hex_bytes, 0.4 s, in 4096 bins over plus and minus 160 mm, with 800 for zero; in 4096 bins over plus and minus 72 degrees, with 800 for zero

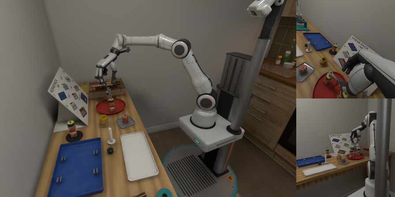R -266 431 1000, 4 99 -15, -79 -6 -61, 38, tips 21 37 177, 33 97 178, 9 96 178, -14 57 94, -30 55 85. Base. Camera 1481, 0 48 87, 100 0 0

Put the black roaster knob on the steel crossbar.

80380A7DF800800800B70800800800800800800800800800800800800800800800800800800
